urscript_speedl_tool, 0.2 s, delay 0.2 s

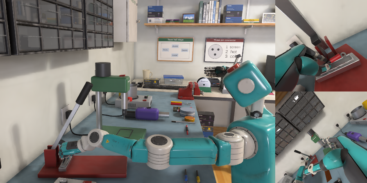R 339 114 992, -74 -11 -67, -67 11 73, 63, tips 10 -8 81, 14 69 82, 3 70 83, -8 70 80, -19 69 68. L -256 402 728, -42 85 32, 91 37 20, 3, tips 11 -18 83, 11 -34 83, 4 -29 45, -7 -27 40, -14 -26 36. Camera 455, 0 22 98, 100 -1 0

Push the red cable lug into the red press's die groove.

speedl(in_tool([0.000, 0.000, 0.000, 0.00, 0.00, 0.00]), a=5) # right
rq_move(0) # right
set_thumb([0.000, 0.000, 0.000]) # right
set_index([0.000, 0.000, 0.000]) # right
set_middle([0.000, 0.000, 0.000]) # right
set_ring([0.000, 0.000, 0.000]) # right
set_little([0.000, 0.000, 0.000]) # right
speedl(in_tool([0.006, 0.006, -0.002, 0.00, 0.00, 0.00]), a=5) # left
rq_move(255) # left
set_thumb([0.000, 0.000, 0.000]) # left
set_index([0.000, 0.000, 0.000]) # left
set_middle([0.000, 0.000, 0.000]) # left
set_ring([0.000, 0.000, 0.000]) # left
set_little([0.000, 0.000, 0.000]) # left
